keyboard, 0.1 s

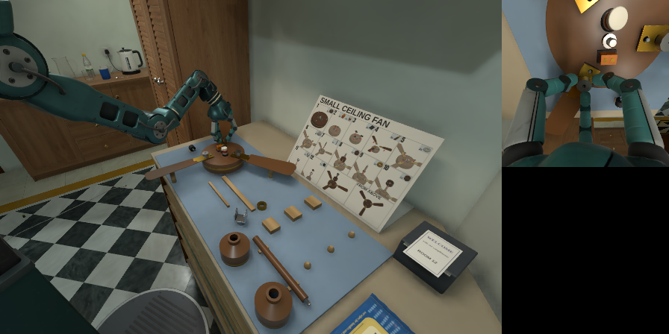R -131 475 882, -1 100 0, -100 -1 -3, 27, tips 0 -23 151, 18 11 151, -19 11 151. Base. Camera 566, -1 58 81, 100 2 0

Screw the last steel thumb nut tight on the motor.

> d1 f1 w1 q12 z3
